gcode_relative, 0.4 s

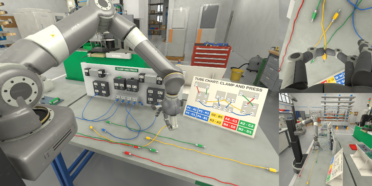R 435 -403 897, 2 0 -100, 91 40 2, 1, tips 0 -14 158, 30 106 170, 0 10 161, -30 106 170. Base. Camera -166 -378 1392, 87 19 -45, 21 -98 -2

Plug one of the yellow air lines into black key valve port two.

G91 G1 X46.8 Y79.3 Z19.2 A-0.4 B0.3 C20.6 S0.1
M100 (thumb) 0.0 2.3 -2.0
M100 (index) 0.0 -3.6 2.3
M100 (middle) 0.0 -3.0 -2.9
M100 (ring) 0.0 -4.0 1.5
